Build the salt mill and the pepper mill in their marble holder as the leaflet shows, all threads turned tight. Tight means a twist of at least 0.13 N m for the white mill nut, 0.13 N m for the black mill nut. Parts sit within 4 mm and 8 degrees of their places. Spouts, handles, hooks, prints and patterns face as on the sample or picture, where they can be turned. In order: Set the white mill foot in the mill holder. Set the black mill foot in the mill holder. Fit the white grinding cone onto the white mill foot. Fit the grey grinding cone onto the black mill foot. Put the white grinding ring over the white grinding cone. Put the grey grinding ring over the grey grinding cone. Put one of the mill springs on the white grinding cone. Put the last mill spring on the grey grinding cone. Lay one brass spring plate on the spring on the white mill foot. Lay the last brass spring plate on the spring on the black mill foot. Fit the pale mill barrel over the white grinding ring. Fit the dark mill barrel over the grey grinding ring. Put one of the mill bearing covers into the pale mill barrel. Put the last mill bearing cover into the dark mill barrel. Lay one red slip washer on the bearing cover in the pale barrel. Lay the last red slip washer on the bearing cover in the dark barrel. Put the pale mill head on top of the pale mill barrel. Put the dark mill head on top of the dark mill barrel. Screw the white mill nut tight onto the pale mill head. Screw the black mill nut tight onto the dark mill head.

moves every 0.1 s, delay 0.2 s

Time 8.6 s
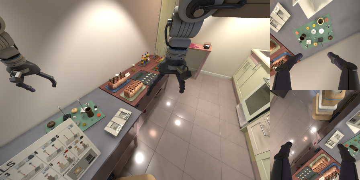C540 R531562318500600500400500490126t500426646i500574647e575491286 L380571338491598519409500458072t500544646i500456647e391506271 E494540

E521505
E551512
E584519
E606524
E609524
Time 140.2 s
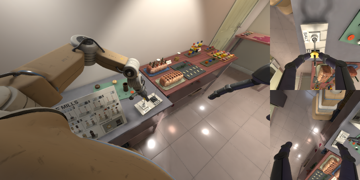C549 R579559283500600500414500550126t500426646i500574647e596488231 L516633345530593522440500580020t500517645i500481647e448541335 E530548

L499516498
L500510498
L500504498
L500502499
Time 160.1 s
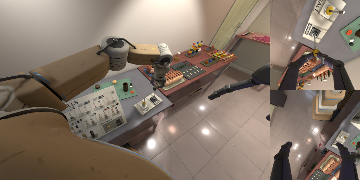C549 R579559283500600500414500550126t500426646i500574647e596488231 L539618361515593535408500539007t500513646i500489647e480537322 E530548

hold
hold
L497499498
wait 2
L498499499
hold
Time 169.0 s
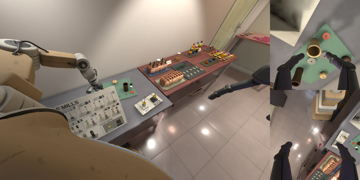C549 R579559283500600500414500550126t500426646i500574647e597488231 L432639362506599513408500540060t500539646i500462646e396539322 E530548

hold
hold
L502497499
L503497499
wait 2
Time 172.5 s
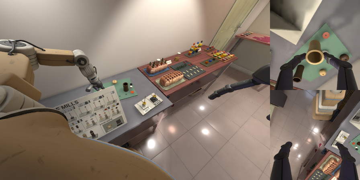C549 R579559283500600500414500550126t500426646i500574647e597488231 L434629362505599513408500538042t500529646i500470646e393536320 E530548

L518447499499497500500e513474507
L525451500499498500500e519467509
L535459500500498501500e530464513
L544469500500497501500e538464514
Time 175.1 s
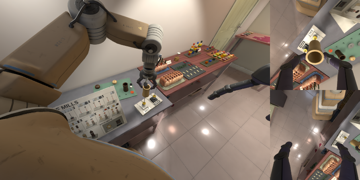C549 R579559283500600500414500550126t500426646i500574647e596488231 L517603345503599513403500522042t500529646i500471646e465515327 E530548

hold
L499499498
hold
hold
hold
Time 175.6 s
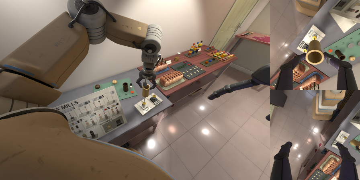C549 R579559283500600500414500550126t500426646i500574647e596488231 L516603345503599513403500522042t500529646i500471646e464515327 E530548

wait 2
L499503498
L499508497
L499515497
L499522497
L499532498
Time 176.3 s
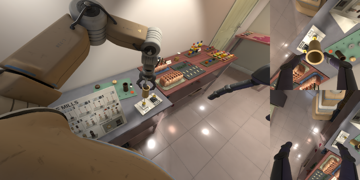C549 R579559283500600500414500550126t500426646i500574647e596488231 L516607345503599513403500522042t500529646i500471646e465517327 E530548

L499539498
L499543499
L499542499
L499535498
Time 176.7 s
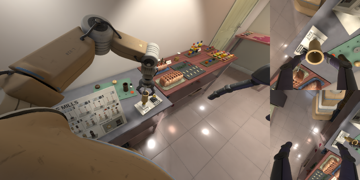C549 R579559283500600500414500550126t500426646i500574647e596488231 L516621345502599513403499522042t500529646i500471646e467525329 E530548

L499526498e506519498
L499517499e505512498
L499510499e505506498
L499506499e504504498
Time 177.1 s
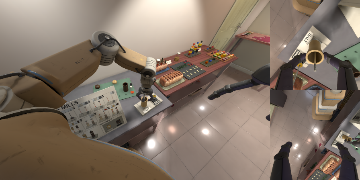C549 R579559283500600500414500550126t500426646i500574647e596488231 L516636345503599513403500522042t500529646i500471646e469536328 E530548

L500502499e502504498
hold
L499499499
hold
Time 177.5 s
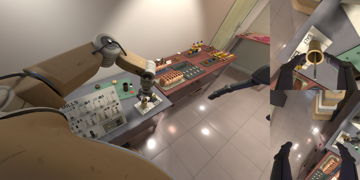C549 R579559283500600500414500550126t500426646i500574647e596488231 L516639345503599514403500522042t500529646i500471646e470538328 E530548

hold
Lt500487497i500519495
L499498499t500496499i500507499
L499497499t500501500i500499500
L499496499t500503500i500497500
L499492499t500505500i500495500
L498487500t500505500i500495500
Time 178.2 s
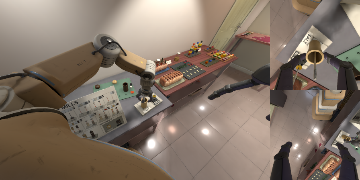C549 R579559283500600500414500550126t500426646i500574647e596488231 L516639345503599514403500522045t500531646i500469647e470538328 E530548

L494481505501500499500i500497500
L488478511502500499500t500503500i500497500
L480479522503500499500
L473485531504500499500t500502500i500498500
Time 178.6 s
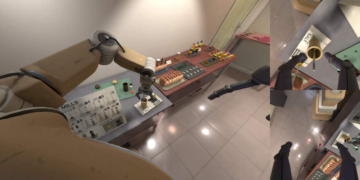C549 R579559283500600500414500550126t500426646i500574647e596488231 L514633347504599515403500522055t500536646i500464647e466532330 E530548

L469495535505500499500
L469503536506500499500t500501500
L469507535506500499500i500499500e476512506
L468508536506500499500e474515506
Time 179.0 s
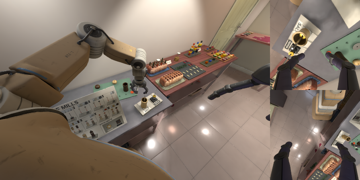C549 R579559283500600500414500550126t500426646i500574647e596488231 L503628361505598521403501523059t500538646i500463646e454531333 E530548

L469508535505500499500e476517505
L469508535506500499500e480516503
L468510535506500499500
L471508533505500499500
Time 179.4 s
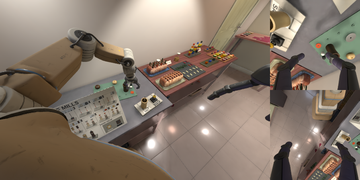C549 R579559283500600500414500550126t500426646i500574647e596488231 L492632375507596527403501523060t500538646i500462646e446536335 E530548

L475508528505500499500
L480508522504500499500e493515499
L487506514
L492504507502500500500
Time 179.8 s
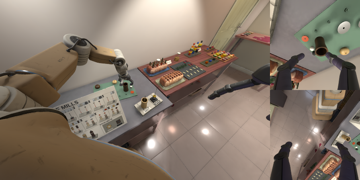C549 R579559283500600500414500550126t500426646i500574647e596488231 L480636390508594534403500523060t500538646i500462646e439540335 E530548

L497501502
hold
hold
hold
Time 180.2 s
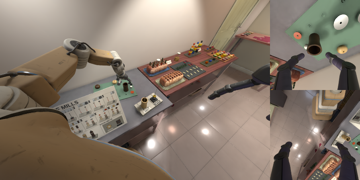C549 R579559283500600500414500550126t500426646i500574647e596488231 L475639395509593536403500523060t500538646i500462646e437544335 E530548

hold
L501498498
L502497497
hold
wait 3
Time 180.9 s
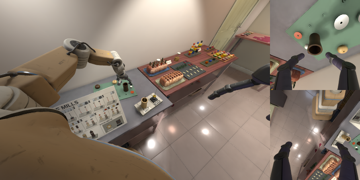C549 R579559283500600500414500550126t500426646i500574647e596488231 L476639394509593537403500523060t500538646i500462646e437544335 E530548

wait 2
L501501498
L500505498
L500510498
L500512498
L500510498
L500506497t500495500i500505500
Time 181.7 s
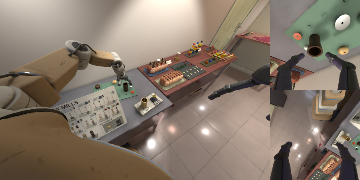C549 R579559283500600500414500550126t500426646i500574647e596488231 L476643394509593536403500523060t500538646i500462646e439547335 E530548

L500502498
L500501498t500495500i500505500
Lt500495500i500505500
L500499498t500495500i500505500
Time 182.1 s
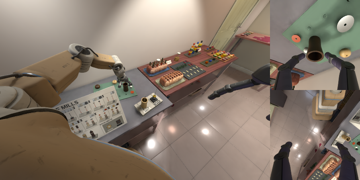C549 R579559283500600500414500550126t500426646i500574647e596488231 L476646395509593537403500523052t500534646i500466647e439549334 E530548

L500499498t500495500i500505500
Lt500498499i500504499
Lt500492498i500514497
L500499498t500486496i500523493
Lt500483495i500525492
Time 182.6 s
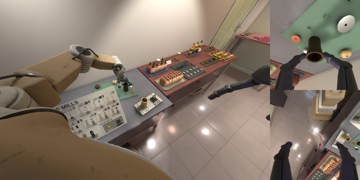C549 R579559283500600500414500550126t500426646i500574647e596488231 L476646395509593537403500523045t500531646i500469647e439549335 E530548

Lt500482495
L500497498i500524493
L500491498
L502484498
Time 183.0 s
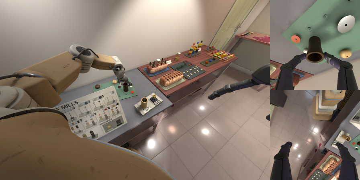C549 R579559283500600500414500550126t500426646i500574647e596488231 L476646394509593536403500523043t500530645i500470646e439549335 E530548

L508477494
L516473489500501500500
L527470484500502500500
L535467481500503500500
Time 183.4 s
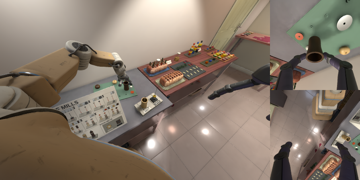C549 R579559283500600500414500550126t500426646i500574647e596488231 L478639393509593537403500523043t500529645i500470646e438545335 E530548

L539466479499503501500
Re498501504 L540466478499503501500e527480498
L541466478500503500500e529479496
L540466478500503500500e529483495
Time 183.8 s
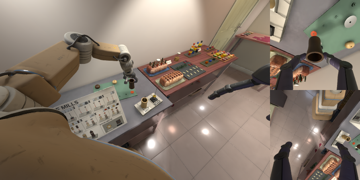C549 R579559283500600500414500550126t500426646i500574647e596488231 L495625384510593536404500528043t500529645i500470646e445535335 E530548

L540467478500504500500e530484493
L540466479500504500500
L540467478500503500500
L540468478500503500500
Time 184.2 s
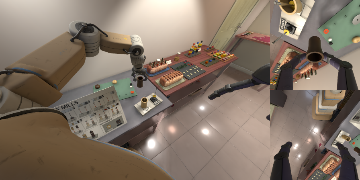C549 R579559283500600500414500550126t500426646i500574647e596488231 L510612377512593536405500532043t500529645i500470646e453529333 E530548

L540472477499503500500
L541478477500503500500
L536492480500503500500
L528504484500502500500
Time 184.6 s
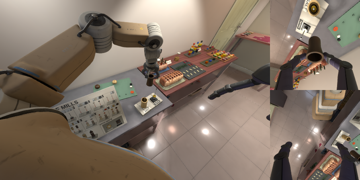C549 R579559283500600500414500550126t500426646i500574647e596488231 L530599367514593535407500537043t500529645i500470646e471522326 E530548

L517509489
L508508494
hold
L499500499500501499500
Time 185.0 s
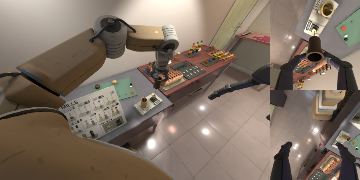C549 R579559283500600500414500550126t500426646i500574647e595488231 L539602362514593534408500539043t500529645i500470646e479524321 E530548

L498499499
hold
hold
hold
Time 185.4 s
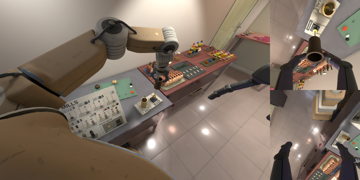C549 R579559283500600500414500550126t500426646i500574647e596488231 L540602362515593534408501539043t500529645i500470646e480525321 E530548

L497499499
L496499499
hold
hold
hold
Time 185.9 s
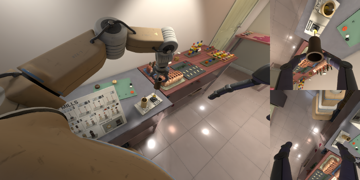C549 R579559283500600500414500550126t500426646i500574647e596488231 L539603362515593534408501539043t500529645i500470646e479525322 E530548

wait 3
L498503499
L498508499501500501500
L498516499
L498523498
L498532498
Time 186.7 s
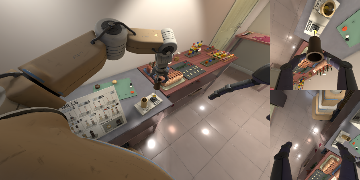C549 R579559283500600500414500550126t500426646i500574647e596488231 L539605363514593535408499539043t500529645i500470646e480528322 E530548

L498539499
L498543499
L498541499
L498535498
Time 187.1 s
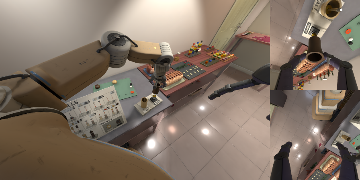C549 R579559283500600500414500550126t500426646i500574647e596488231 L539621363514593534408499539043t500529645i500470646e481538321 E530548

L499527498
L498517498
L499510498
L498505499
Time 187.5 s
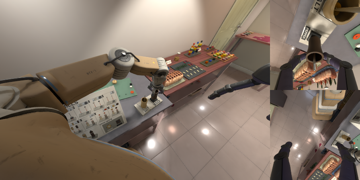C549 R579559283500600500414500550126t500426646i500574647e596488231 L539636363514593534408499539043t500529645i500470646e483548319 E530548

L498502499
L498500498
hold
hold
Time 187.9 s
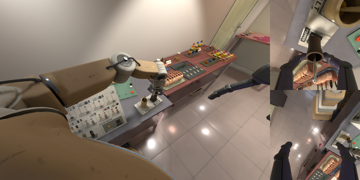C549 R579559283500600500414500550126t500426646i500574647e596488231 L539638363514593535408499539042t500529645i500470646e484549318 E530548

hold
L498499499500500499500t500492498i500513497
Lt500499500i500501500
L498498499t500502500i500498500
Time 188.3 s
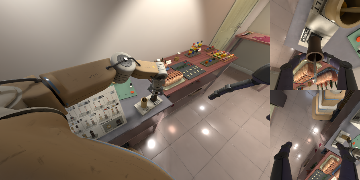C549 R579559283500600500414500550126t500426646i500574647e596488231 L539638363515593535408500539043t500529645i500470646e484549318 E530548

L498497498t500504500i500496500
L498492498t500504500i500496500e502494500
L496485497e498488504
L491476495500501500500t500502500e489480511
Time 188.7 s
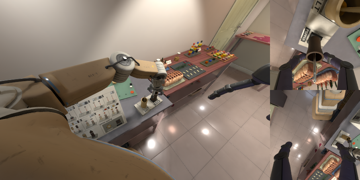C549 R579559283500600500414500550126t500426646i500574647e596488231 L539637362515593535408500539050t500533646i500466646e483548319 E530548

L485469493500502500500t500503500i500498500
L474464496499504500500
L463461501499505500500t500503500i500498500
L455463507499506500500
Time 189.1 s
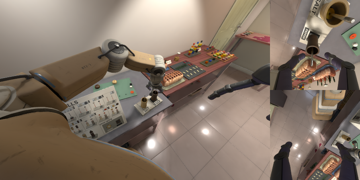C549 R579559283500600500414500550126t500426646i500574647e596488231 L533626361516593534409500542056t500536646i500464646e473537326 E530548

L452467512500506500500t500502500i500498500
L453471514500506500500
L452470515499506501500i500498500
L452471514499506501500e453481501
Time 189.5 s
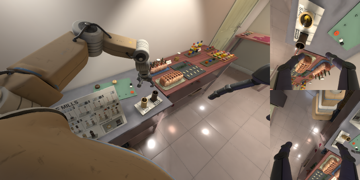C549 R579559283500600500414500550126t500426646i500574647e596488231 L516613365519592533413501549059t500538646i500463646e457528333 E530548

L452471514500507501500
L451476514500507500500
L451484514500507500500
L453502514500506501500
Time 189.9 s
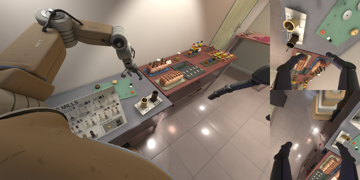C549 R579559283500600500414500550126t500426646i500574647e596488231 L496601371522592531418500558061t500539646i500461646e434521334 E530548

L455520513500506501500
L461533510500507500500
L465540508500507500500e481519496
L467544507500506501500
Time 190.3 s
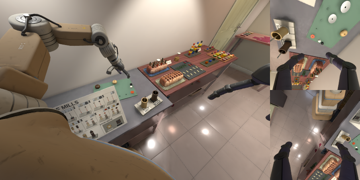C549 R579559283500600500414500550126t500426646i500574647e596488231 L475608378526593528425501567061t500539646i500461646e413526330 E530548

L470544506500506500500
L472546505501506500500
L474546505501506500500
L475547504501505500500
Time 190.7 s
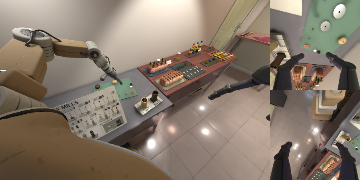C549 R579559283500600500414500550126t500426646i500574647e597488231 L461628382528593525432501573061t500539646i500461646e408535329 E530548

L476547504500505500500
L480540503500504500500
L485531502501503500500
L491520500501502500500
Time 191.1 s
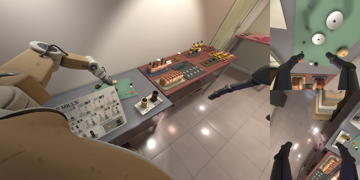C549 R579559283500600500414500550126t500426646i500574647e597488231 L451648384529593522438501578061t500539646i500461646e410546329 E530548

L494512499501501500500
L498504499
hold
hold
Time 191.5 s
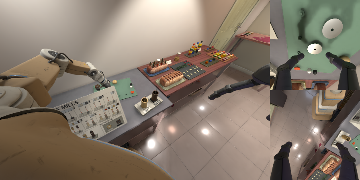C549 R579559283500600500414500550126t500426646i500574647e597488231 L448655385530593522440500580061t500539646i500461646e412551329 E530548

hold
L500498498
hold
L502498498
L502497498
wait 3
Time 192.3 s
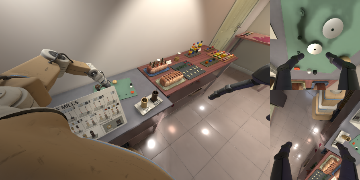C549 R579559283500600500414500550126t500426646i500574647e597488231 L448655385530593522440500580061t500539646i500461646e412551329 E530548

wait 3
L501501498
L501505499
L501509499
L501511498
L501509498
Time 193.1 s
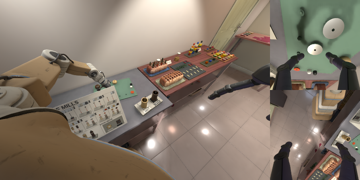C549 R579559283500600500414500550126t500426646i500574647e597488231 L448657385530593522440500580061t500539646i500461646e414553329 E530548

L500505498t500495500i500505500
L501502498
L501501498i500505500
Lt500496500i500505500
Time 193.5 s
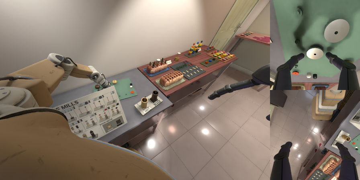C549 R579559283500600500414500550126t500426646i500574647e597488231 L448661385530593522440500580057t500537646i500463646e415556329 E530548

L500499498t500496500i500505500
L500499499t500496500i500505500
L500499499t500496500i500505500
Lt500498500i500504500
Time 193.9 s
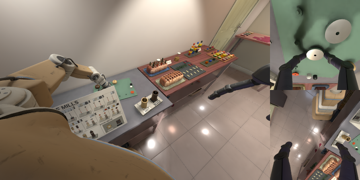C549 R579559283500600500414500550126t500426646i500574647e597488231 L448662385530593522440500580048t500532646i500468646e415556329 E530548

Lt500494499i500510498
Lt500490498i500516496
Li500516496
L500497498t500488497i500517496
L500492498
L501484498
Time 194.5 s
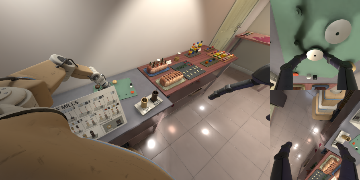C549 R579559283500600500414500550126t500426646i500574647e596488231 L448662385530593522440500580043t500530646i500471646e416557329 E530548

L505475496
L508467493
L513458490
L517453489
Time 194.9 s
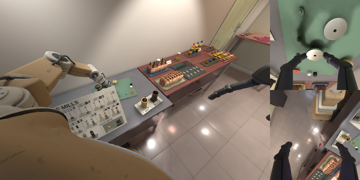C549 R579559283500600500414500550126t500426646i500574647e597488231 L449655384530593523440500580043t500530646i500471646e411549329 E530548

L519451488
L519450487500501500500
L520449487
L521450486
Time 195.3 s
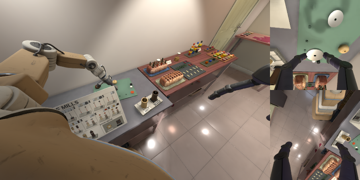C549 R579559283500600500414500550126t500426646i500574647e597488231 L456635380530593523440500580043t500530646i500471646e404539327 E530548

L523451486e504478501
L524453485e507478502
L526454483e511478503
L530457481
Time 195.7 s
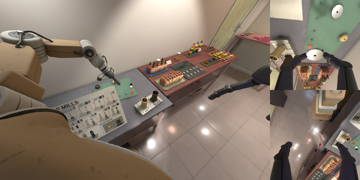C549 R579559283500600500414500550126t500426646i500574647e597488231 L465615375530592523440499580043t500530646i500471646e404530326 E530548

L535468478
L540481476
L542499474
L542515474
